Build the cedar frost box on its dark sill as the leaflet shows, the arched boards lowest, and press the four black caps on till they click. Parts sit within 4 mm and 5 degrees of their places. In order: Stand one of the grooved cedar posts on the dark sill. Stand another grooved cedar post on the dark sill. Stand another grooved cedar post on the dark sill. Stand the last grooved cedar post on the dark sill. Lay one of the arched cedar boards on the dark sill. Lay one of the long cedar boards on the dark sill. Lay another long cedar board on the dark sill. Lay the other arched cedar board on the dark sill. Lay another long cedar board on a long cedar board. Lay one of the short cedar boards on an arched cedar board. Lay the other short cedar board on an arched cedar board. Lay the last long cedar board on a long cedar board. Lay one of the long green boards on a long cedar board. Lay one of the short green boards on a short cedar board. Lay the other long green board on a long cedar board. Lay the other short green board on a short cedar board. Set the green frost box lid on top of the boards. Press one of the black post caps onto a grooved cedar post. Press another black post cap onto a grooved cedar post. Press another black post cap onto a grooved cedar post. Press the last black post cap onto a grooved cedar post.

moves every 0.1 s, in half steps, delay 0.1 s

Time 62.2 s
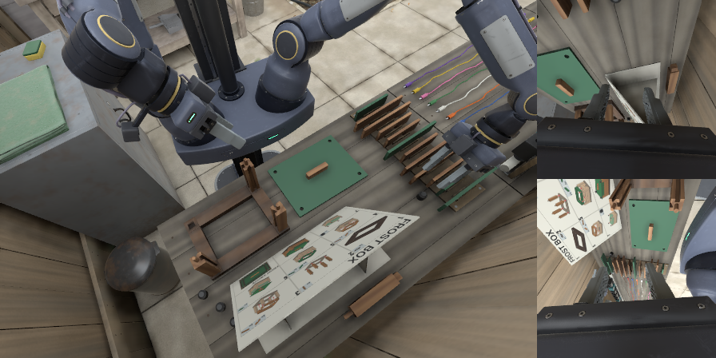C562 R473595326558582504452530583052e415529394 L588649322454585474530487405047e569558389

R484450518501500486500 L477526405495474518500
R492474510 L464532403496478514500
R496490504500500497500 L457534404498482513500
L450536405498486510500
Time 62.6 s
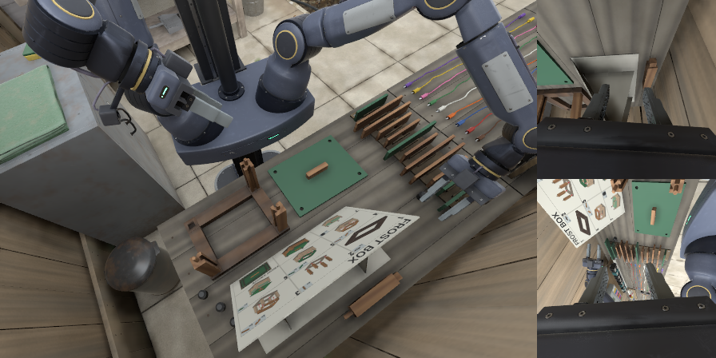C562 R471587329565576505455533583052e412531401 L583656303448578464547490412047e573568380

L447536408497488508500
L445536409497492506500
R497498503 L444538411
L444538413500498500500
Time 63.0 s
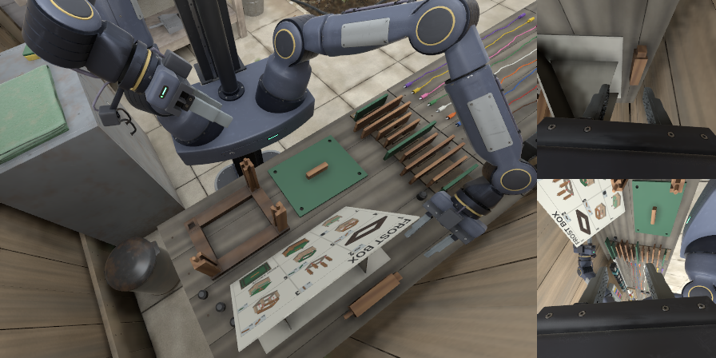C562 R471587329565576505455533583052e412531401 L572664284447574459553492416047e571578368

L445536421
L450534435
L457530450
L472520469
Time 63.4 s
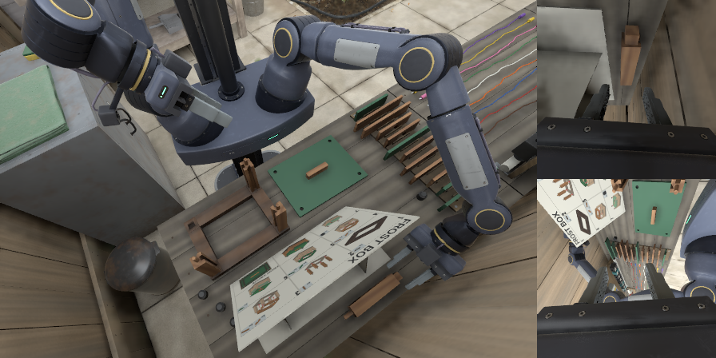C562 R471587328565576505455533583052e412531401 L561672268447574459554492416047e565588356

L481512485499498501500
L492504497
hold
hold
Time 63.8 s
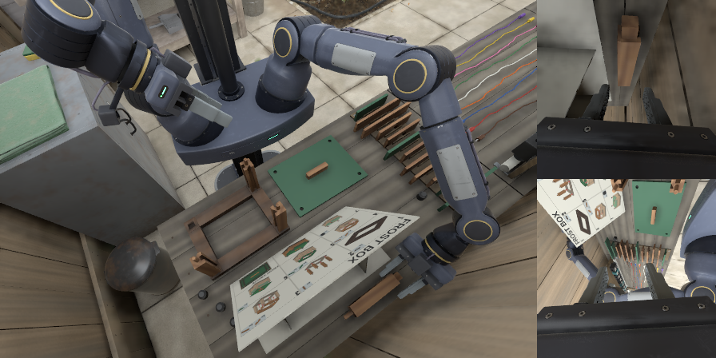C562 R471587329565576505455533583052e412531401 L558674265447574458555492417047e563592353

hold
hold
hold
L500498503
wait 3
L497510500
L499524499499502499500
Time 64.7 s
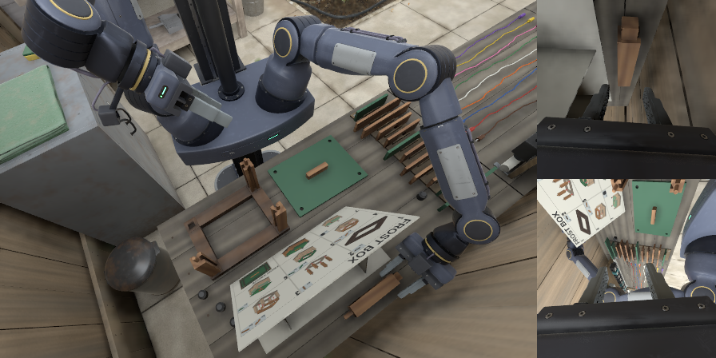C562 R471587328565576505455533583052e412531401 L558674265447574458555492417047e563592353

L496544498
L494554497
L492558497500500497500
L492550497
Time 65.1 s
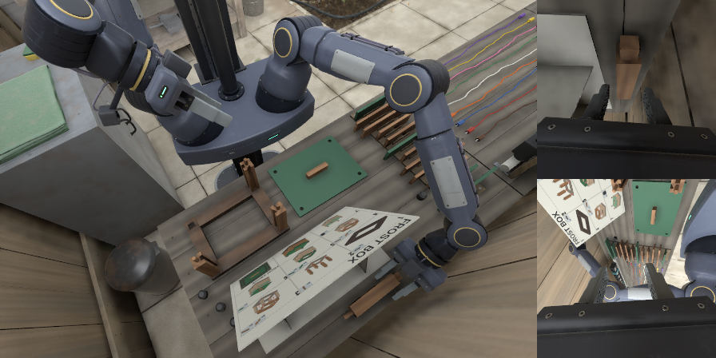C562 R471587328565576505455533583052e412531401 L557684264447574459554492416047e563598351

L493536498
L496520498
L497506500
L499502501
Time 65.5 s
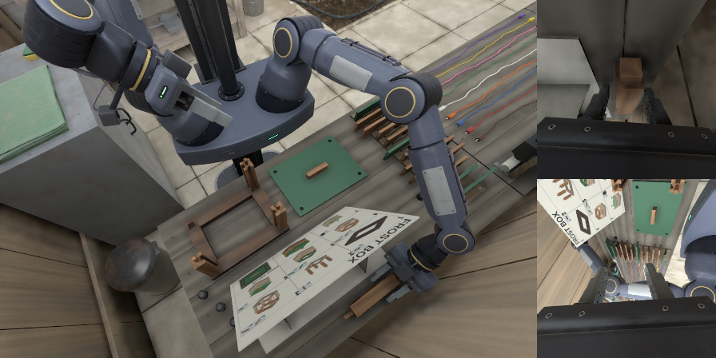C562 R471587328565576505455533583052e412531401 L556691264448574459554491416047e562604349

hold
L499498501500500500460
L499498501500500500460
L499498501500500500460
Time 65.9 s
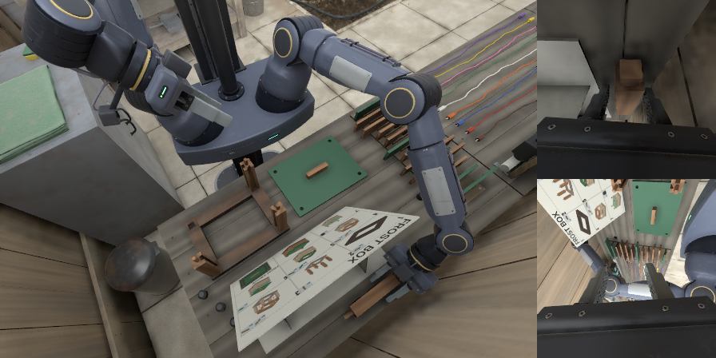C562 R471587328565576505455533583052e412531401 L556691264448574459554491416047e562604349

L499498501500500500460
hold
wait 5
L503490506
L509480510
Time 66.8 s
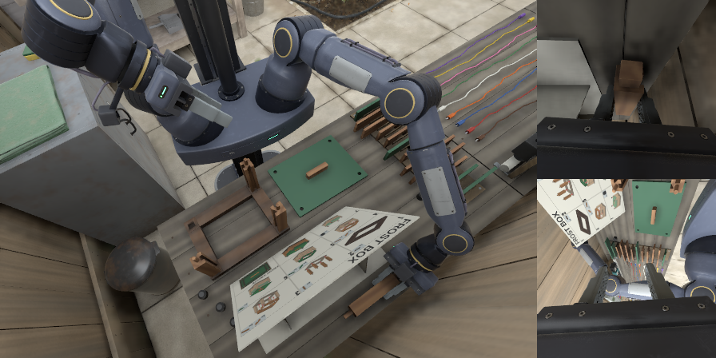C562 R471587328565576505455533583052e412531401 L556691264447574459554491416029e562605349

L527468521
L541460533
L554452545499500501500
L555446550
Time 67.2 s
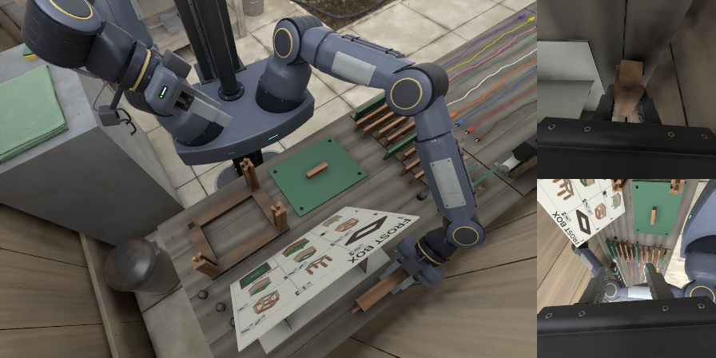C562 R471587328565576505455533583052e412531401 L562686267448575458554491416029e565599352

L548428548496500501500
L535412541494500500500
L524398535494500500500
L521390532493502501500
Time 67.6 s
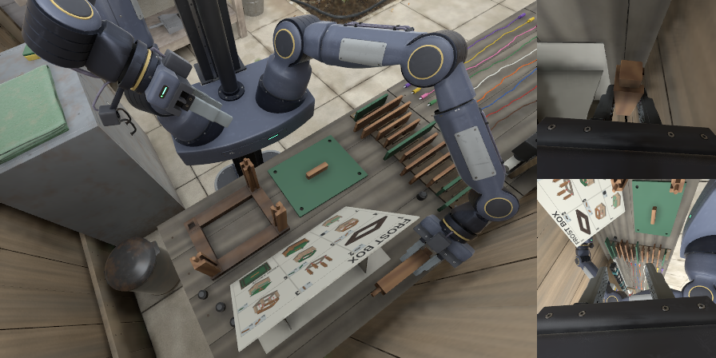C562 R471587329565576505455533583052e412531401 L572672277447573456554489417029e571588361

L517388531493502501500
L517388531491500502500
L515388529491500502500
L514388528490500501500
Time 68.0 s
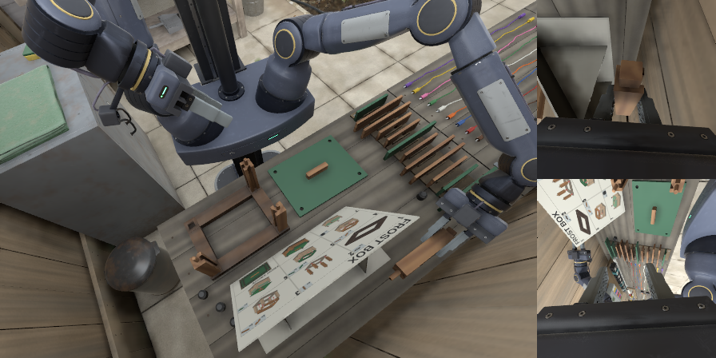C562 R471587328565576505455533583052e412531401 L576649283447570453554485417029e571573371

L510386526489500502500e495452551
L506388527486500502500
L501386528483500502500
R500500500 L493388525480500502500
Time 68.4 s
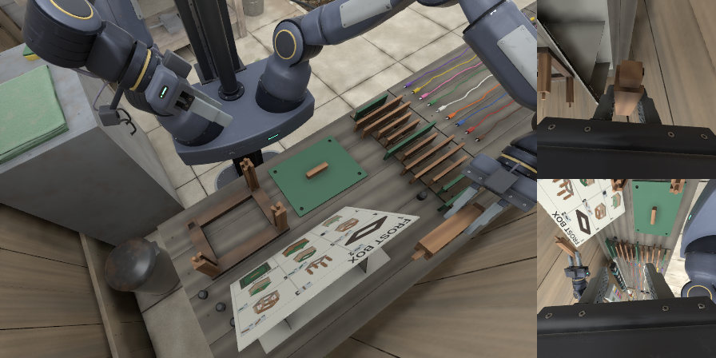C562 R471587328565576505455533583052e412531401 L579626289446565447554479419029e569562382

R508506490499496496500 L476400521476500503500
R519512480500492492500 L457422518471500504500
R535522461501486486500 L434460511469500504500
R545528446499482484500 L422492506467500503500
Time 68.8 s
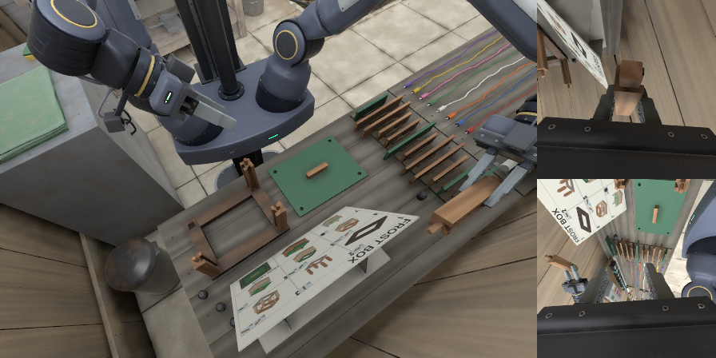C562 R473588326567574507454535581052e409530396 L575606293445554436555467424029e566552393

R541526444499482484500 L426514505473500503500
R531518453498486486500 L442520507481500503500
R525512462499490487500e399552354 L454522509489500502500
R526510463499492487500 L456522508489500502500
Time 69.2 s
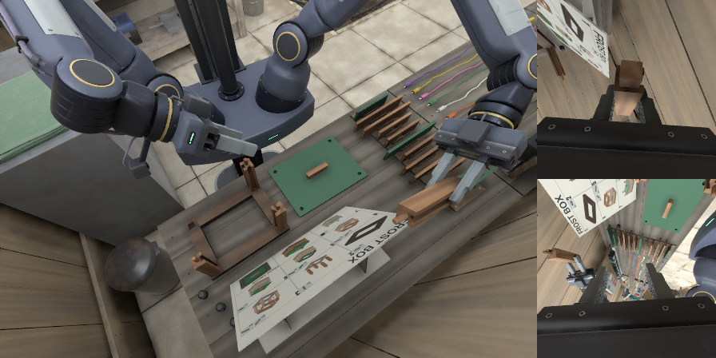C562 R481593316573567515448540576052e391531366 L561607294444540427556454431029e564549401

R532516455499488487500 L447528510486500502500
R544526439498482483500e486574356 L427542517480500502500
R558536429500478479500 L414548524480500502500
R567542431500476476500 L412544531484500501500
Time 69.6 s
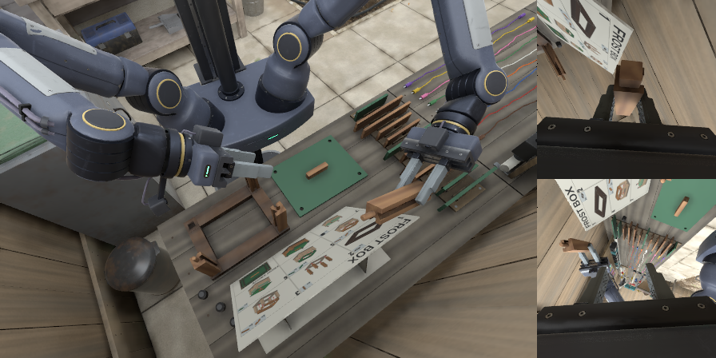C562 R488597305578559522445546570052e380545336 L550614297444531423557448437029e566550404

R571542447498476477500 L425534533490500501500
R570540467497480479500 L443524530493500501500
R562534488498484483500 L465514521
R543524499501490489500 L484504512
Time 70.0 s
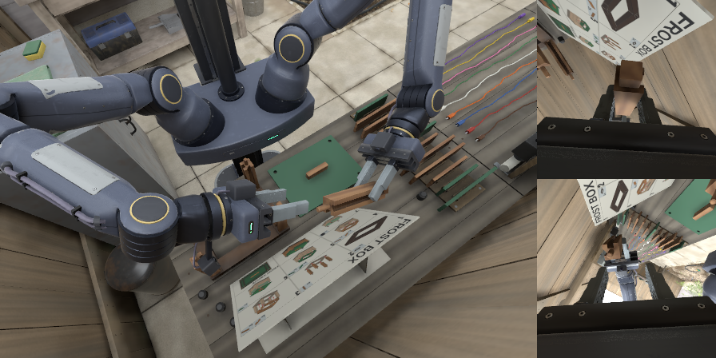C562 R503606293581547535442555560052e388564310 L534622302444524421558443442029e569553406

R524510505
R507502505499500499500
hold
hold
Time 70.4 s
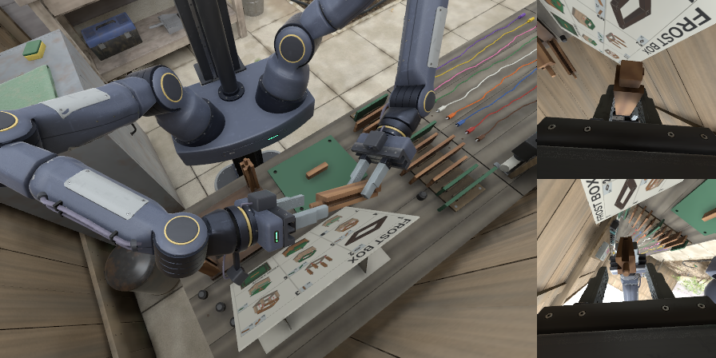C562 R509610293581543539442557558052e392570305 L532622304444524421558443442029e570554406

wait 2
R499498501
R497498500
hold
R499498501
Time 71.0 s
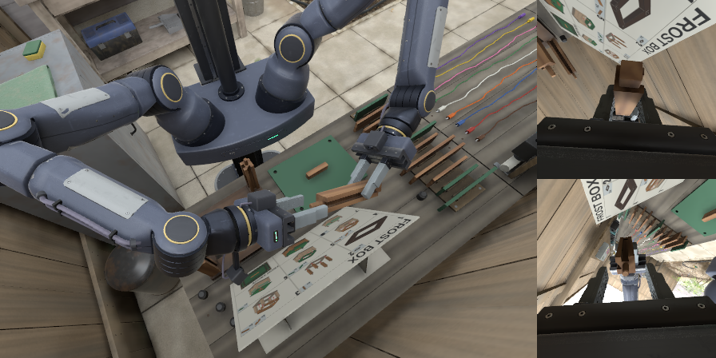C562 R509610293582543539442558558052e392570305 L533622304444524421558443442029e570554406

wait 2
R507502505
R517508509
R528514516501498499500
R537520520
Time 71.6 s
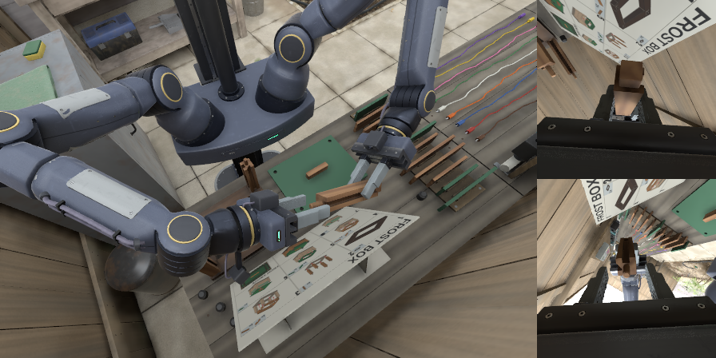C562 R511610294582543539442558558052e393570304 L533622304444524421558443442029e570554406

R541520522
R540520523e529516485
R526514517e519514488
R515508511
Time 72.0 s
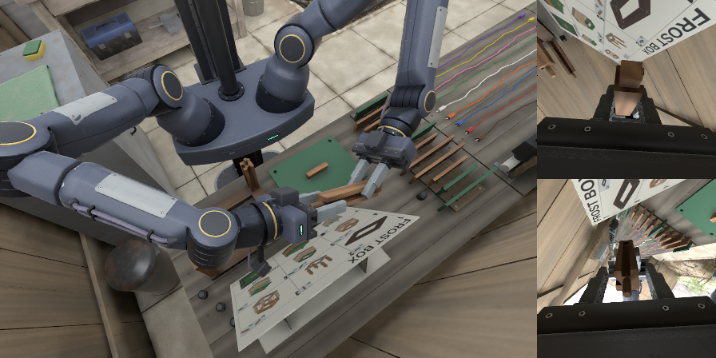C562 R519615297581542540442557558052e399573301 L533622304444524421558443442029e570554406

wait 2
R499498501
R499498501500500500460
R499498501500500500460
R499498501500500500460
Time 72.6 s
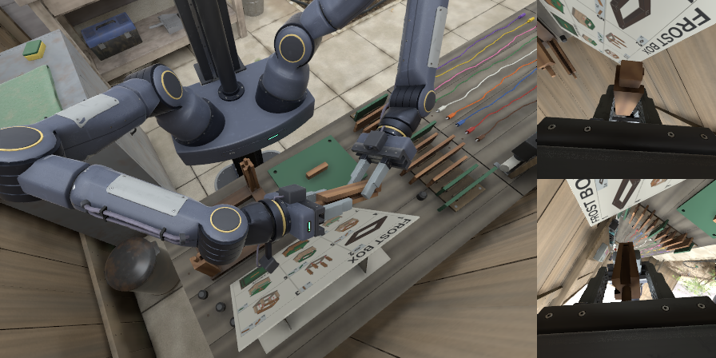C562 R521616299581542540442558558052e401574300 L533622304444524421558443442029e570554406

hold
R499498501500500500462
hold
hold
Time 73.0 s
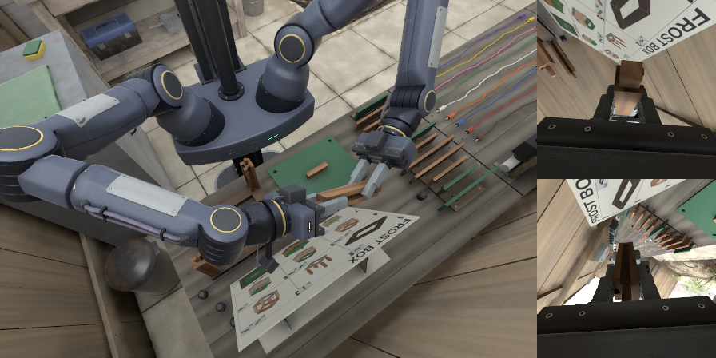C562 R521616299581542540442557558029e401574300 L533622304444524421558443442029e570554406

hold
hold
hold
L499498501500500500526
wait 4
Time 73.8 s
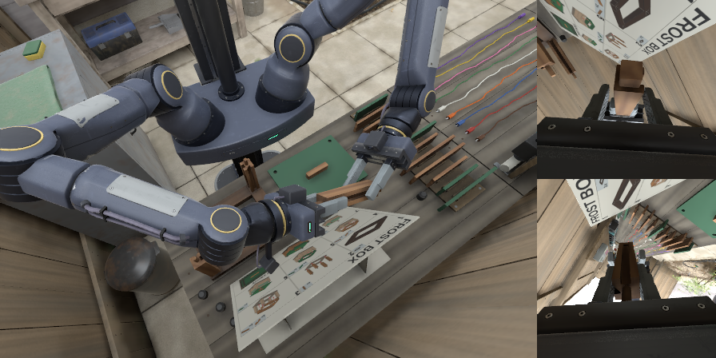C562 R521616298581542540442557558029e401574300 L533622303444524421558443442054e570553406

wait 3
L506496513
R497498503 L516492526
R489494499 L527488548500502497500
R476488495497498500500 L536484564503502494500
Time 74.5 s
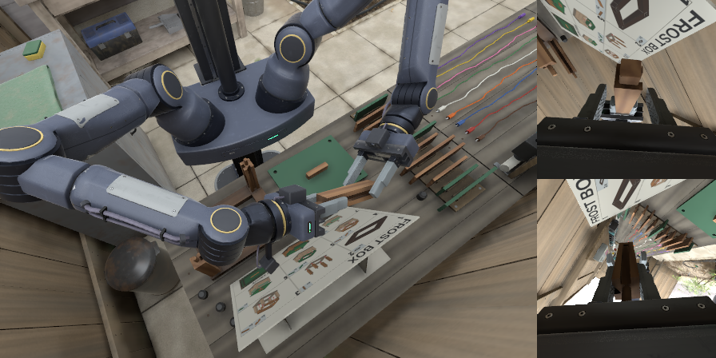C562 R521616298581542540442557558029e401574300 L534622306444524421558443442055e569552408

R453482486493494504500 L541486579509506489500
R429478481487490509500 L542492591514510482500
R408476481481482512500 L539500600517512477500
R394482487477478516500 L534508607521514473500
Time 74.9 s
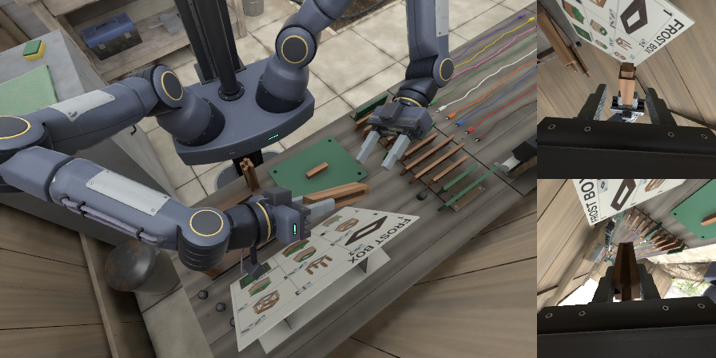C562 R512613296579547541438558553029e396570303 L543619321443532424552442437055e559544417

R386492495474476518500e458464540 L530516608523516471500
R382500501474476518500e455466543 L527522610524516470500
R379510509474474518500e456466547 L524526613524516470500
R379518515475474520500e459464553 L519530614524516470500
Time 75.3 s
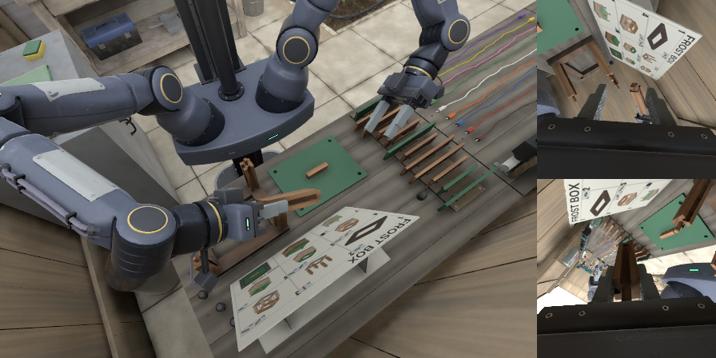C562 R490611294565563542425557532029e387562312 L550622343445554436534444424055e545536423

R379526521473474521500e460464557 L518534616523516469500
R384532524472474520500 L515536616523516469500
R387540527474474518500 L515538616524516470500
R391546528474474518500 L514540617524516470500
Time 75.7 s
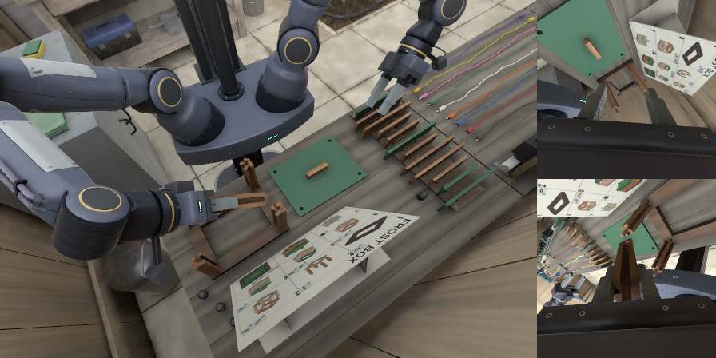C562 R466616298548579539413550507029e379554325 L554629366453574452514452413055e534532425

R395552530472474520500 L514540617524516470500
R402554532472476520500 L514538617524516470500
R409556531475476520500 L515538616524516470500
R415558528475476520500e504470558 L518536616524516470500
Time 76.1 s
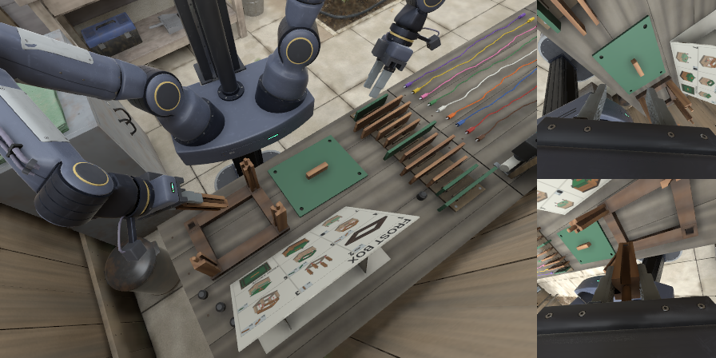C562 R444627304530591529409536482029e376546340 L558637390466589470495466406055e525529425

R424562526474474518500e510474550 L519532617524518470500
R435562521474476518500e515478540 L520528611523516471500
R445566517474476518500 L523524609523516471500
R455564513475478517500 L523518598521514473500
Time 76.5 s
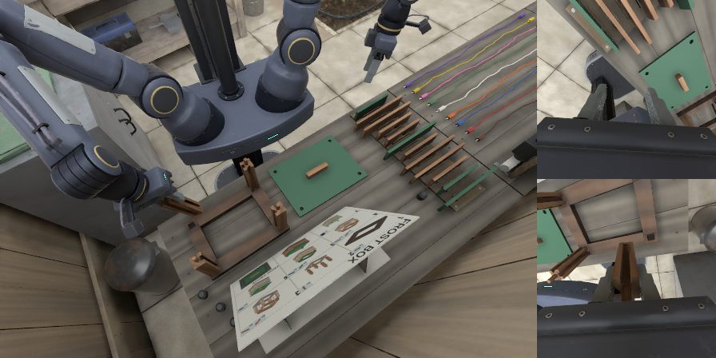C562 R428640310513598516410519461029e378540350 L562644413484598487480484403055e519528424

R470560508479480516500 L520512573518512478500e494498487
R481552503484486512500 L514506549512508486500
R491540502491492505500 L509502525506504492500
R497526503
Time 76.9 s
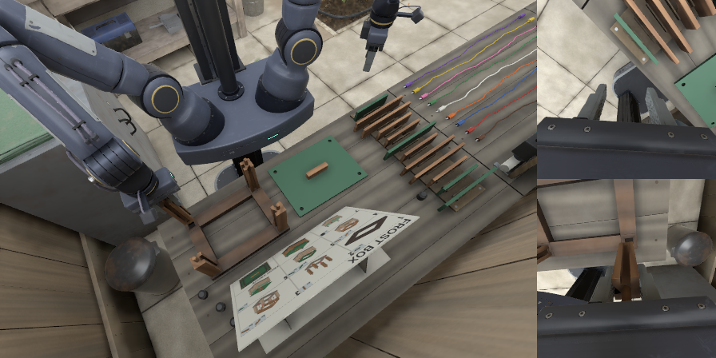C562 R421652311501600502415502447029e377541348 L566646429498600500471499404055e517528422

L500500503
R500502500499500501500
hold
hold
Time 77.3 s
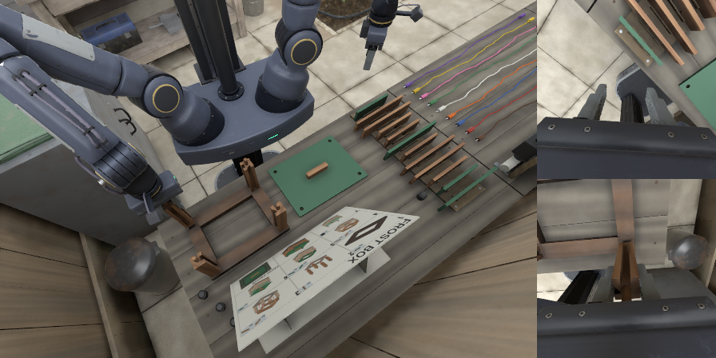C562 R421656311500600500416500446029e376543345 L566646430500600500470500405055e517528422

hold
hold
L500502500
hold
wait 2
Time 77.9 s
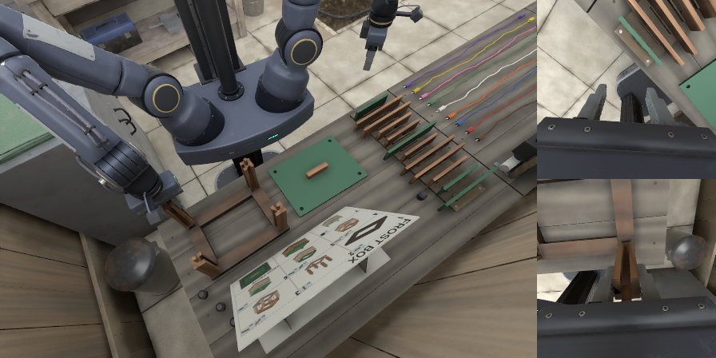C562 R421656311500600500416500446029e377543345 L566647430500600500470500405055e517528422

R500502500
R501506499501500499500
R501508499
R500508500
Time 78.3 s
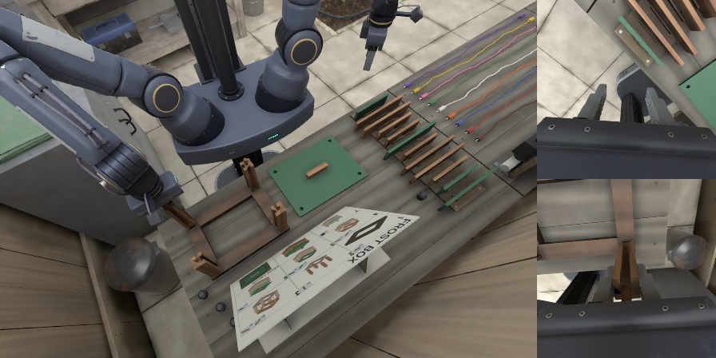C562 R421657311500600501416501446029e376543344 L566647430500600500470500405055e517528422

R499510501
R500510503
R501510501
R501510501
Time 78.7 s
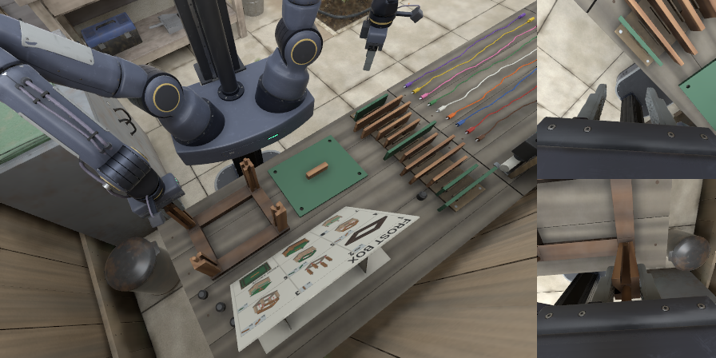C562 R421659311500600500416500446029e375545342 L566647430500600500470500405055e517528422

R500510503
R500510503
R501510501
R500510500
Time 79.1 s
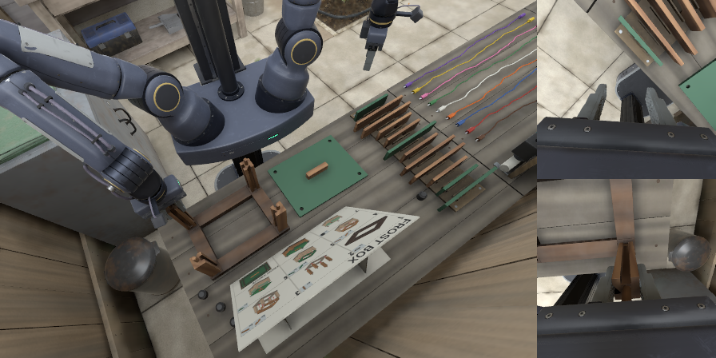C562 R421661311500600500416500446029e375546340 L566647430500600500470500405055e517528422

R500510500
R500508503
R499498501
R499498501
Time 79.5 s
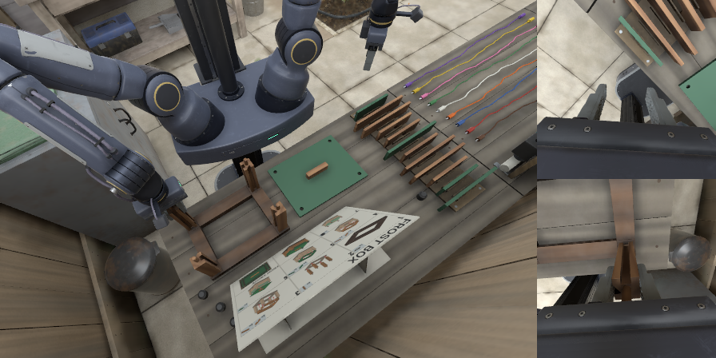C562 R421662311500600500416500446029e374547338 L566647430500600500470500405055e517528422

hold
R501500501
hold
hold
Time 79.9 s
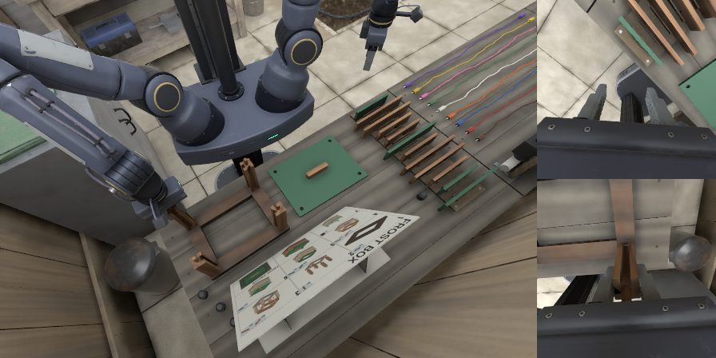C562 R421662311500600501416500446029e374547338 L566647430500600500470500405055e517528422

R501500501500500500527
hold
hold
hold
hold
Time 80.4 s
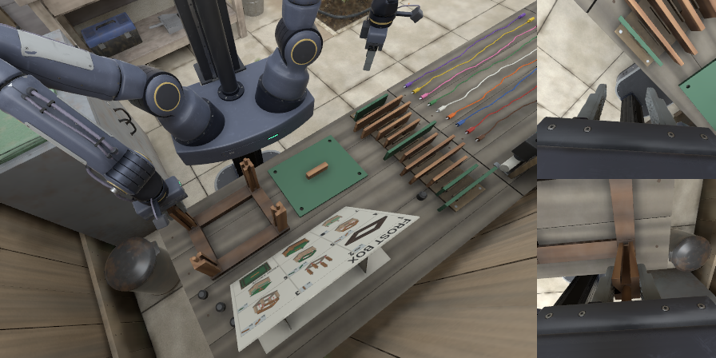C562 R421662311500600500416500446029e375547338 L566647430500600500470500405055e517528422

R499498501
hold
hold
hold
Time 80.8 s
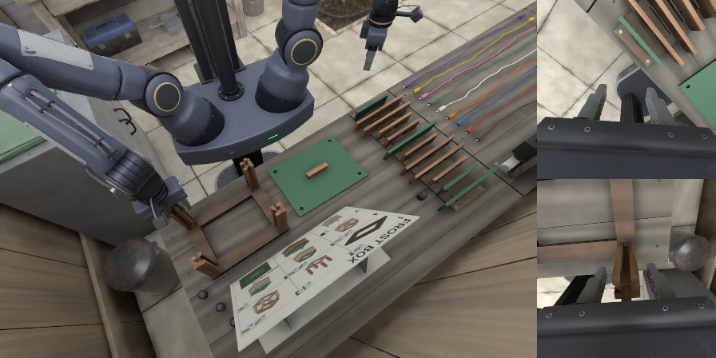C562 R421662311500600501416500446056e374547338 L566647430500600500470500405055e517528422

hold
hold
R501500501
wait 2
R500500500
hold
L500500500500500500469
R499490501 L503502497500496500500
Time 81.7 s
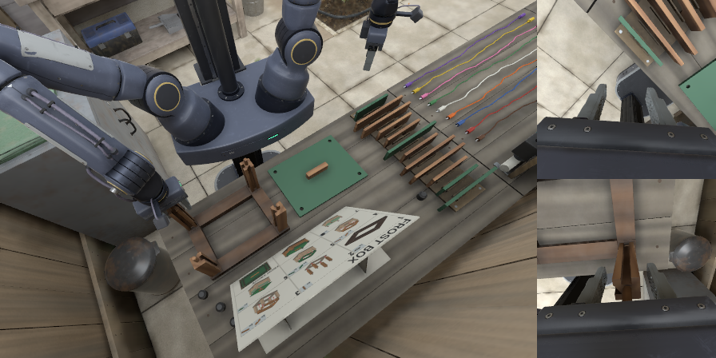C562 R421663311500600501416500446056e374548338 L566647430500600500470500405055e517528422

R499478501 L508508490499492501500
R499456501 L519514480500484503500
R499436501 L529520466498476504500
R494422497 L538524452498468504500
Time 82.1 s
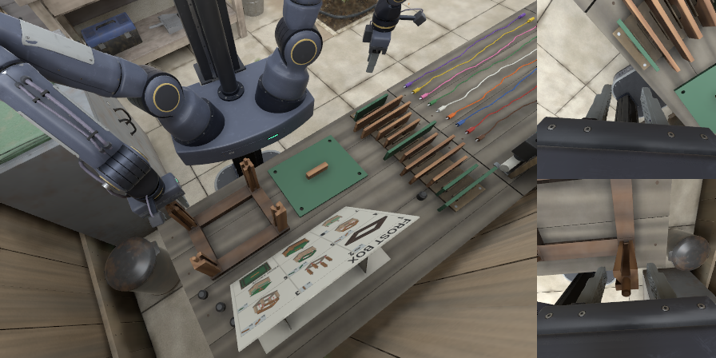C562 R421656311500600501416500446056e376544342 L569649426498600500478500402034e521528422

R488418492 L540528445500466506500
R470430481 L543526440500464506500
R451446469 L543524434500464506500
R431476457 L540522434498464504500
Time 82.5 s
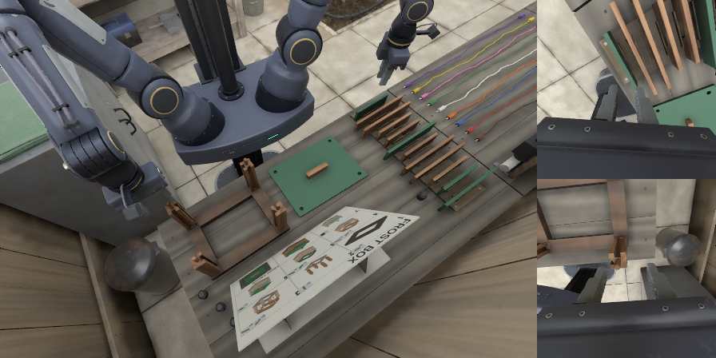C562 R417641308500600500416500446056e386534360 L577655415494600499503499400024e535532425

R416498446 L539522435498464504500
R410516441 L536520441498464504500
R410522441e444532462 L530520446498464504500
R411526443499500501500e440538463 L525520456498464504500
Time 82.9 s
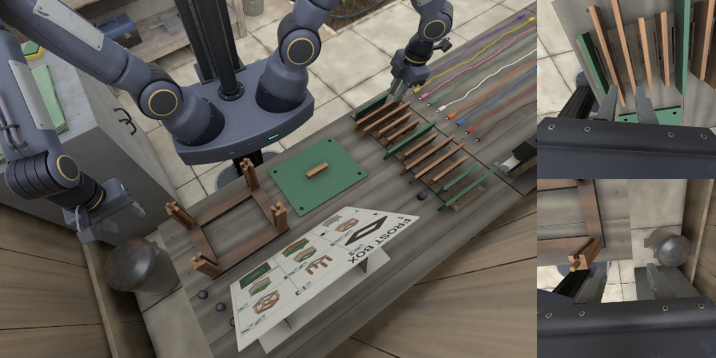C562 R400641297501600501416501446056e384535359 L585659401491600497528499404024e548537425

R412526444e441542464 L520520466498466504500
R416524446 L514522477498470504500
R421520448 L508526485498476504500
R438512459 L505524493500484503500
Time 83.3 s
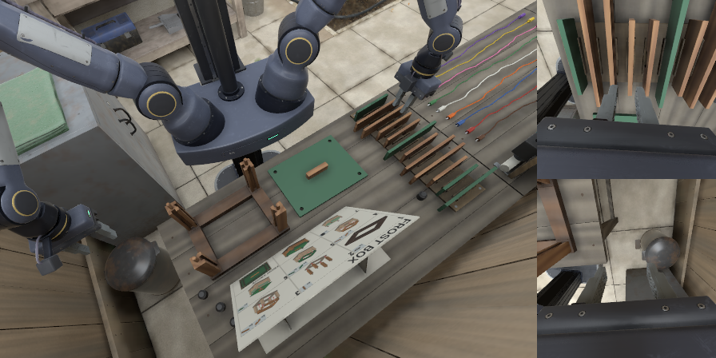C562 R382646286500600501416501446056e372543351 L589664394488599494549500413024e556542423

R457506474 L501520499
R479500486 L500512503500498500500
R492500497
R499498501
